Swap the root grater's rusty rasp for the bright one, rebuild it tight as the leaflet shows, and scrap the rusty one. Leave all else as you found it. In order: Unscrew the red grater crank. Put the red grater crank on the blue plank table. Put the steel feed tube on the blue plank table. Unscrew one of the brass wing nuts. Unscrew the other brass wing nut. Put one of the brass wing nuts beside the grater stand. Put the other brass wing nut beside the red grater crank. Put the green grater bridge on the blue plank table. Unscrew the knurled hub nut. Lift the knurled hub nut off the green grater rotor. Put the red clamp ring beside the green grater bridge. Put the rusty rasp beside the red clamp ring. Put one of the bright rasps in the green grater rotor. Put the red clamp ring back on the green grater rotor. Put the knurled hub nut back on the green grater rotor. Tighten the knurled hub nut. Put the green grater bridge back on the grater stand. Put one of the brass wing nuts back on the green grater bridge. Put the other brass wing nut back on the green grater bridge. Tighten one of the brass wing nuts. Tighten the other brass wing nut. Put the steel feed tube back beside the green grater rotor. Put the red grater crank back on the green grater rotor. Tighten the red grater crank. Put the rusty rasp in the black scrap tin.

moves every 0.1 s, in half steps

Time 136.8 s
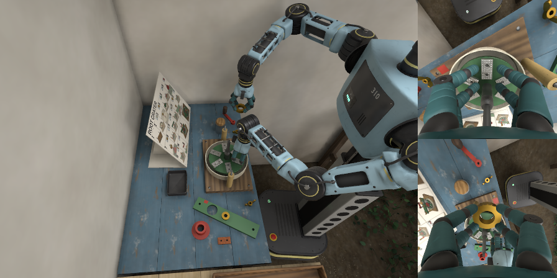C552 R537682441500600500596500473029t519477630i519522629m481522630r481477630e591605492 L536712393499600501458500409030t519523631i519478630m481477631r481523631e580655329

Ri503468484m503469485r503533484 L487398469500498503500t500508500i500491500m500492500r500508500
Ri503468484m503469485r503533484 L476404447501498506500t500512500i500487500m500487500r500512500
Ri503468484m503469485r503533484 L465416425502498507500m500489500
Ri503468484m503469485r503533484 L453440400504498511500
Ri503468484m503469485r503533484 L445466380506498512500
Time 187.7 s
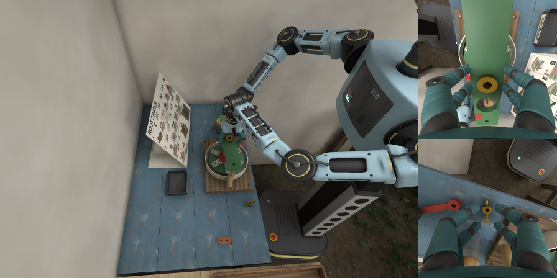C552 R541731452500600500538500408024t518480631i519520631m481520631r481480631e590626486 L522690398500600501400500494051t518533630i519466631m481466631r481533631e564635332

L503508497
L503508497
L503508497
L503508497
L503508497
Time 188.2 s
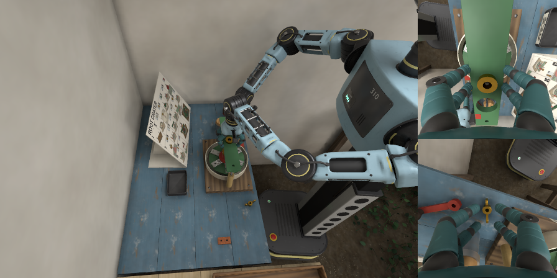C552 R541731452500600500538500408024t518480631i519520631m481520631r481480631e590626486 L522693398500600501400500494051t518533630i519466631m481466631r481533631e565636333

L503508497
L504508498
L504508498
L505508497
L503508497
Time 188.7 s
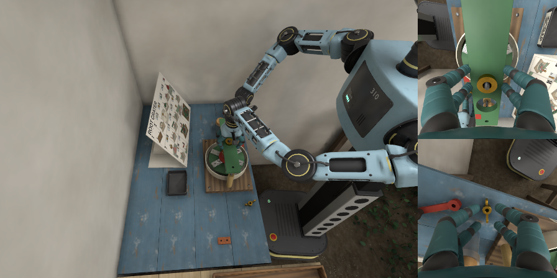C552 R541731452500600500538500408024t518480631i519520631m481520631r481480631e590626486 L522696398500600501400500494051t518533630i519466631m481466631r481533631e565637333

L503508497
L503508497
L504508498
L504508498
L504508498
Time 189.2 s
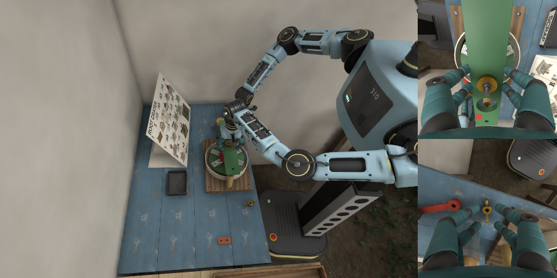C552 R541731452500600500538500408024t518480631i519520631m481520631r481480631e590626486 L522699398500600501400500494051t518533630i519466631m481466631r481533631e566638334

L503508497
L503508497
L503508497
L503508497
L503508497
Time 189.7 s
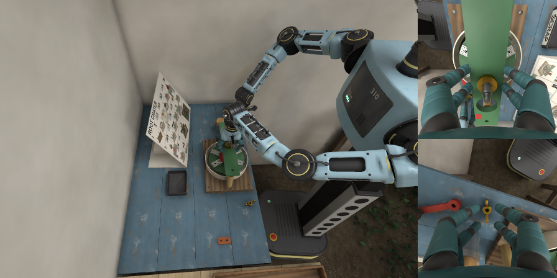C552 R541731452500600500538500408024t518480631i519520631m481520631r481480631e590626486 L522702398500600501400500494051t518533630i519466631m481466631r481533631e566639334

L503508497
L504508498
L505508497
L505508497
L503508497
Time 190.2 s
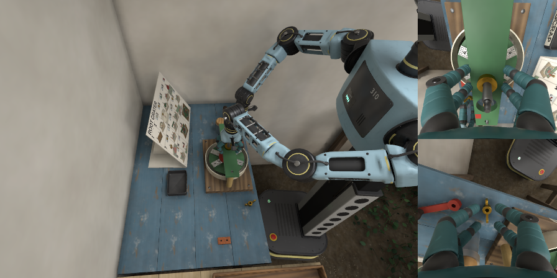C552 R541731452500600500538500408024t518480631i519520631m481520631r481480631e590626486 L522705398500600501400500494051t518533630i519466631m481466631r481533631e567639335

L503510497
L503510497
L503506497t501469490m500549476r500452476
hold
hold
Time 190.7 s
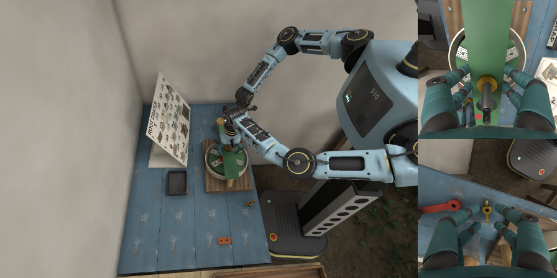C552 R541731452500600500538500408024t518480631i519520631m481520631r481480631e590626486 L522708398500600501400500494051t519533630i519466631m481466631r481533631e568640336

hold
L503500497t500484497i500528493m500528493r500473493
Lt499500500i500501500m500499500r500499500
Lt500502500i500498500m500498500r500502500
Lt500504500i500496500m500496500r500504500
Lt500508500i500492500m500492500r500508500
Lt500509500i500492500m500492500r500509500
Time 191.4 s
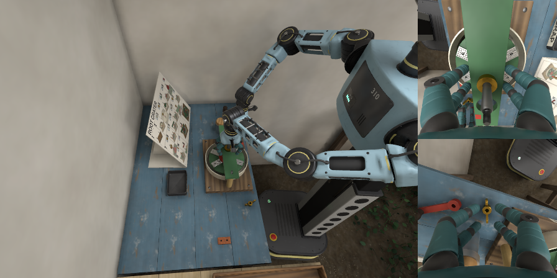C552 R541731452500600500538500408024t518480631i519520631m481520631r481480631e590626486 L522708398500600501400500494061t519538630i519461631m481461631r481538631e568640336

Lt500505500i500496500m500496500r500506500
Lr500502500
L504480498
L503448497t500500501
L503414497
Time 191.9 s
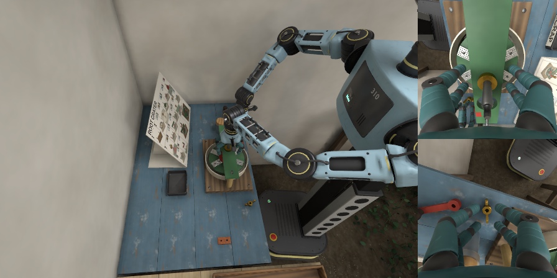C552 R541731452500600500538500408024t518480631i519520631m481520631r481480631e590626486 L522705398500600501400500494070t519543631i519457631m481457631r481543631e567639335

L503388497
L512398479500480500500t500488500i500512500m500512500r500488500
L529432446500444500500t500489500
L546484411498406499500t500489500i500512500m500512500r500488500
L557526389500380497500t500488500i500512500m500512500r500488500
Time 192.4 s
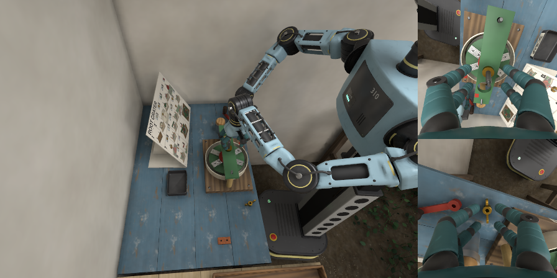C552 R541731453500600500538500408024t518480631i519520631m481520631r481480631e590626486 L526688391498600501405499468049t519532631i519467631m481467631r481533631e565640324

L560552379500370497500t500488500i500512500m500512500r500488500
L562564377500366497500t500496499i500506499m500506499r500494499
L562570377500366497500t500485495i500523493m500523493r500477493
L562572380500366497500t500494498i500508498m500508498r500493498
L555578388500376497500t500485495i500521492m500521492r500479492
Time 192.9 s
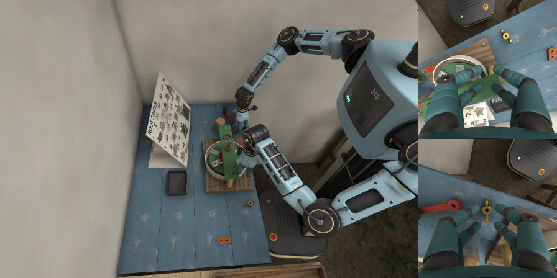C552 R541731452500600500538500408024t518480631i519520631m481520631r481480631e590626486 L538701365499600501474501403012t519515629i519487628m481487628r481513628e581655301

L550584401500392497500t500505502i500493503m500493503r500507503
L540592419498414499500t500507503
L532598438498436499500
L523600459498456499500m500494502r500506502
L513596477500476500500
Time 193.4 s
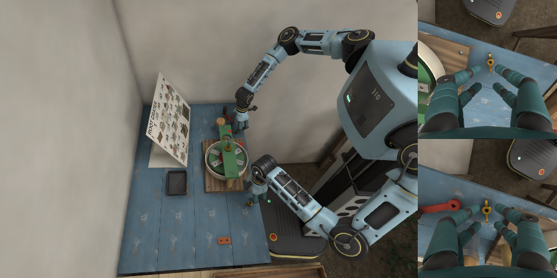C552 R541731452500600500538500408024t518480631i519520631m481520631r481480631e590626486 L546721349500600500537500407022t519520631i519481631m481481631r481519631e597661291

L506574489500488500500
L504542495
hold
hold
hold
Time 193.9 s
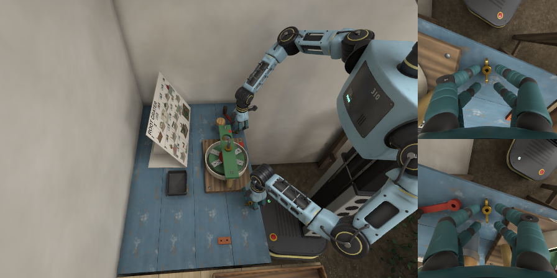C552 R541731452500600500538500408024t518480631i519520631m481520631r481480631e590626486 L547731347500600500542500409023t519520631i519481631m481481631r481519631e599663292

hold
hold
L500500500
L499500502
hold
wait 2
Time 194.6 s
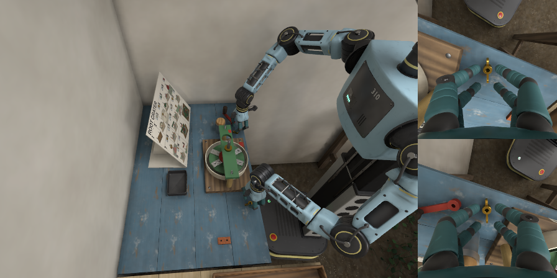C552 R541731452500600500538500408024t518480631i519520631m481520631r481480631e590626486 L546731348500600500541500409023t519520631i519481631m481481631r481519631e599663293

R498518499502498501500 L503518500
R497536497502496501500 L504536498500498500500
R497546497 L504546498
R498540499 L504540498
R500524500 L503524500
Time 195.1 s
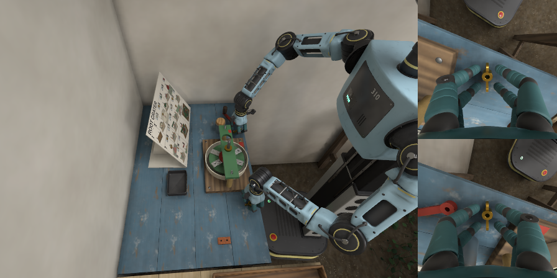C552 R540738452500600501540500408024t518480631i519520631m481520631r481480631e588630483 L547738348500600500542500409023t519520631i519481631m481481631r481520631e599664295

hold
hold
Rt500505500i500495500m500495500r500504500 Lt500495500i500505500m500505500r500495500
hold
Rt500505500i500495500m500495500r500504500 Lt500495500i500505500m500505500r500495500
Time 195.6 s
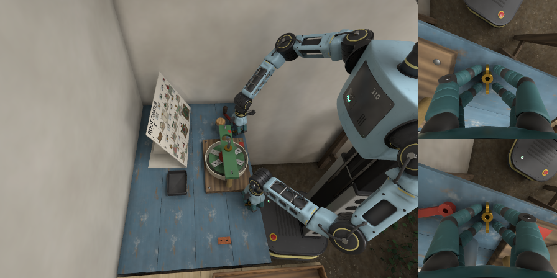C552 R541739452500600501540501408016t518484631i519516631m481516631r481483631e588631482 L547739348500600500542500409016t519516631i519484631m481484631r481516631e599664295

Rt500505500i500495500m500495500r500504500 Lt500495500i500505500m500505500r500495500
Rt500505500i500495500m500495500r500504500 Lt500495500i500505500m500505500r500495500
Rt500505500i500495500m500495500r500504500 Lt500495500i500505500m500505500r500495500
Rt500505500i500495500m500495500r500504500 Lt500495500i500505500m500505500r500495500
Rt500505500i500495500m500495500r500504500 Lt500495500i500505500m500505500r500495500
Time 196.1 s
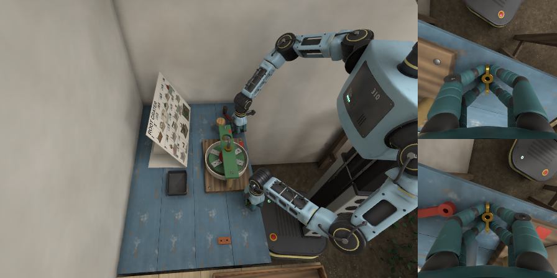C552 R541739452500600501540501408003t518491631i519510631m481510631r481489631e588631482 L547739348500600500542500409003t519509631i519490631m481490631r481510631e599664295

Rt500501500i500497500m500495500r500504500 Lt500499500i500501500m500503500r500497500
Ri500500499m500499500r500504501 Lt500488494i500518491m500518491r500482491
R501500498t500513494i500481490m500483491r500516492 Lt500477486i500533477m500533477r500467477
Rt500524486i500466477m500467477r500532478 Lt500470478i500542463m500542463r500458463
Rt500531478i500457463m500458462r500541464 Lt500472480i500541464
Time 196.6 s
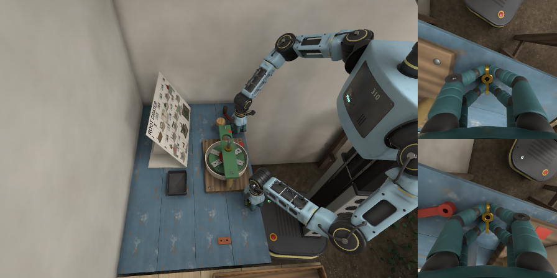C552 R540739452500600501540501408000t518494630i519508631m481507631r481492630e588631482 L547739348500600500542500409000t519506630i519492630m481493631r481507631e599664295

Ri500458464m500459464r500539466 Lr500460465
Rm500459464
Rt500528480
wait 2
R501470498 L501468498
R503442497500498500500 L500438500500498500500
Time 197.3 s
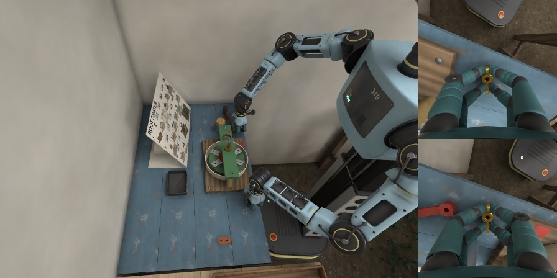C552 R540737452500600501540501408000t518494630i519508631m481507631r481493630e588631482 L547736348500600500542500409000t519506630i519492630m481493631r481507631e599664295

R499416494500496500500e509452530 L497408503500492500500
R496406492500490500500e506448528 L496396507500484500500
R490398487500480500500 L486388514500470500500
R482394478498470499500 L477388522500454500500
R473394467500452497500 L460390537500428500500
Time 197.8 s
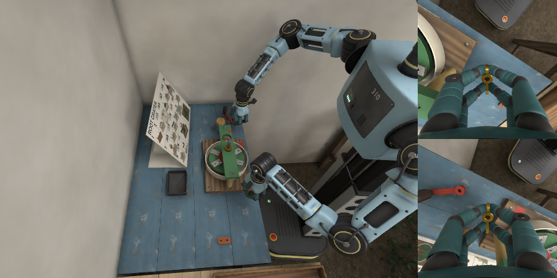C552 R538716450499600500551501414000t518494630i519508631m481507631r481493630e590620489 L544714350499600500560501420000t519506630i519492630m481493631r481507630e597662293

R461398456501436498500 L448396548500402500500
R447406441501414498500 L438410557500382500500
R436416430500398500500 L434426562501372498500
R436434427500394500500e441480449 L437444562500376500500
R440452431500400500500e445486444 L443462557500388500500
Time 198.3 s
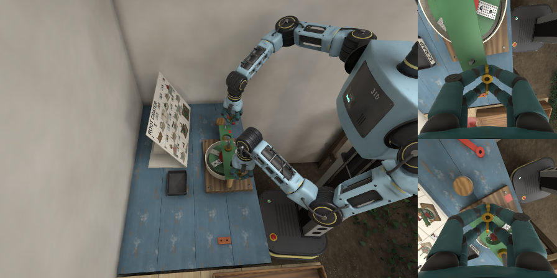C552 R526698437500600500594500465000t518494630i519508631m481507631r481493630e582614483 L530697363500600500600500494000t519506630i519492630m481493631r481507630e588662314

R455480445502420501500e454494449 L456488544499412502500
R469504459500442503500 L469508532500436503500t500474482
R485514477500468503500 L485516516500462503500
hold
R501500496500496500500
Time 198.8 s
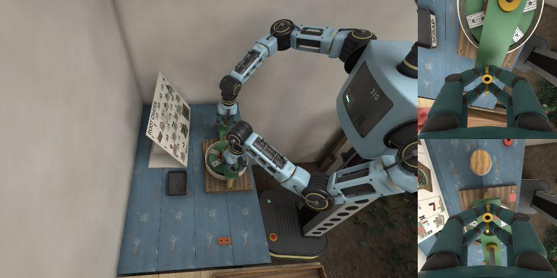C552 R520698430499600500600501498000t518494630i519508631m481507631r481493630e575614476 L524698368500600500595500532000t519506630i519493630m481493631r481507630e585660325

L503500500
hold
hold
R502500501
R502502501499502502500 L498500499502500501500
R502504501 L500502497
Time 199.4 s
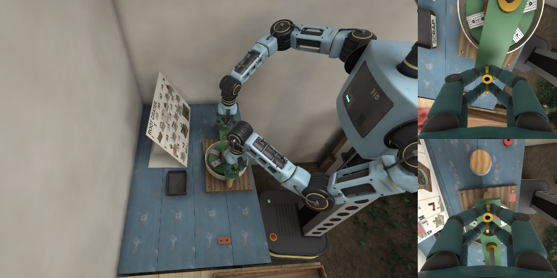C552 R520698431499600500600501498000t518494630i519508631m481507631r481493630e575615476 L524698369500600500595500531000t519506630i519493630m481493631r481507630e585660325

R503504500 L500506497
R501506498 L501508498
R501508498 L501510498
R501510498 L503510500
R501498498 L501498498
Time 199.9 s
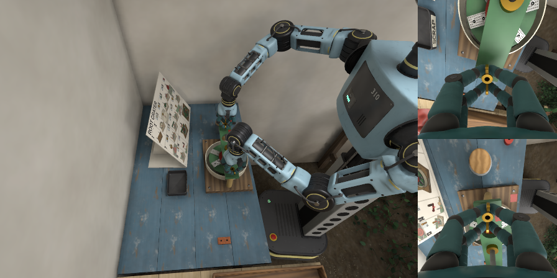C552 R520700431499600500600501497000t518494630i519508631m481507631r481493630e575615475 L524700368499600501595501532000t519506630i519493630m481493631r481507630e585660325

Rt500527481m500459463r500539465
L501492498
L503496500
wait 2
L503498500
R503500500503500500500 L503500503
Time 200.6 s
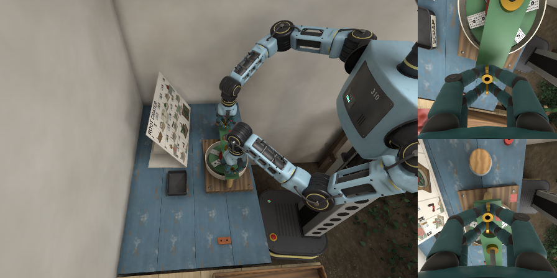C552 R520700431499600500600501497000t518494630i519508631m481507631r481493630e575615476 L524699369499600501595500531000t519506630i519493630m481493631r481507630e585660325

R503502503 L505502504
L505502504500500500500
hold
L503500503
R500498500 L500500500
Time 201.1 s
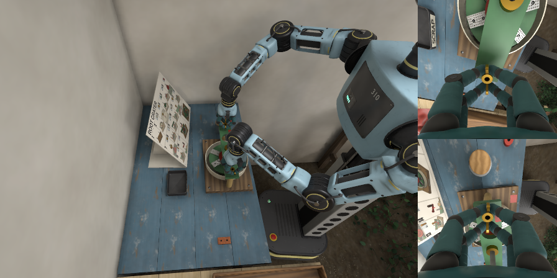C552 R520700431499600501600501497000t518494630i519508631m481507631r481493630e575615475 L524700369499600500595501532000t519506630i519493630m481493631r481507630e585660325

R500498497
R499498494 L500500497
R502498494 L503498497
R505498494 L505498497t500474484i500541464m500541463r500460465
R507498495 L507498498
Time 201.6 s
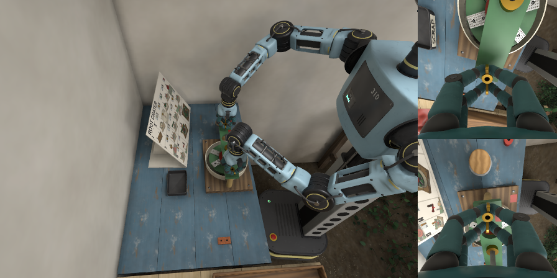C552 R520700431499600501600501497000t518494630i519508631m481507631r481493630e575616475 L524700368499600500595500531000t519507630i519493630m481493631r481507630e585661325

R507498498 L508498499
R507498501 L507498501
R506498502 L506498502
R505498504 L505498504
R502498504 L502498504
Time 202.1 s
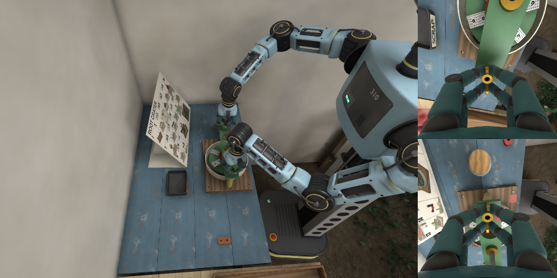C552 R520700431499600501600501497000t518494630i519508631m481507631r481493630e575615476 L524700369499600500595501532000t519507630i519493630m481493631r481507630e586661325

R502498501 L503498503
R501498498 L503498500
hold
R503498497
Rt500527482m500459462
